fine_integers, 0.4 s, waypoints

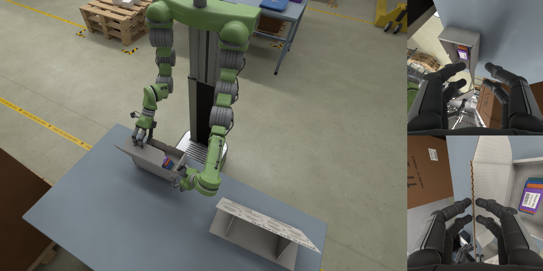R 573 -39 1079, 65 1 -76, -76 -2 -65, 7, tips 19 -14 147, 18 9 145, -18 9 144, -18 -14 147. L 615 202 1032, -19 -64 -74, 96 2 -26, 34, tips 19 25 147, 18 -25 147, -18 -25 147, -18 25 147. Base. Camera 974 479 1959, -54 -25 -80, -45 89 2
57329,-3919,107900,-18278,17860,-6632,660,1850,-1390,14706,1842,871,14506,-1842,865,14424,-1842,-1361,14678,61523,20228,103167,17773,19991,-9336,3426,1868,2524,14709,1842,-2502,14670,-1842,-2488,14661,-1842,2466,14671,0,0,0

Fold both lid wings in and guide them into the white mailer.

57330,-3935,107942,-18277,17857,-6634,3014,1850,-2389,14689,1842,2314,14684,-1842,2307,14636,-1842,-2264,14662,61483,20227,103181,17773,19992,-9337,3424,1866,2522,14714,1842,-2518,14698,-1842,-2467,14697,-1842,2497,14678,-28,21,-3
